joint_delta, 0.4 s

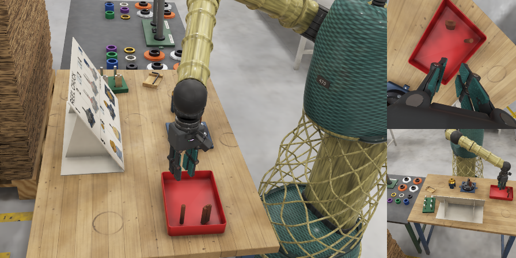R joints 115 4 54 76 -55 -67 -34, 831 126 135, 1 1 -100, 100 0 1, 30. Torso joints 602. Camera 1306 867 906, -45 -67 -58, -86 50 10

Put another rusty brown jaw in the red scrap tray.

R582595442672507561729505
